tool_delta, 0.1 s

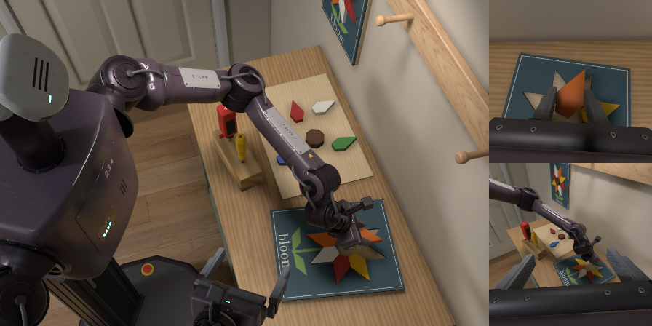R -21 853 310, 37 39 84, 93 -14 -35, 110. L 257 1249 536, 58 81 9, 15 1 -99, 41. Base. Camera 1340, -3 86 52, 100 4 0

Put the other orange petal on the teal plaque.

R500500500 L498522523496500505490 B500500500
